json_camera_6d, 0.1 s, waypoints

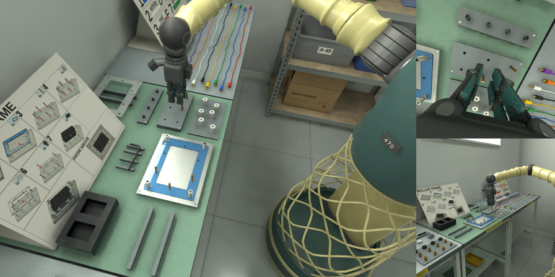R -107 -147 923, -6 63 78, 22 -75 62, 22. Base. Camera 1568, 6 -63 -77
{"arm": {"position": [-0.107, -0.147, 0.923], "rotation": [-0.974, -0.207, 0.092, 0.218, -0.752, 0.622], "gripper": 0.022}, "base": [0.000, 0.000, 0.000]}

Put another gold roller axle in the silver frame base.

{"arm": {"position": [-0.107, -0.142, 0.929], "rotation": [-0.974, -0.210, 0.086, 0.216, -0.748, 0.628], "gripper": 0.022}, "base": [0.000, 0.000, 0.000]}
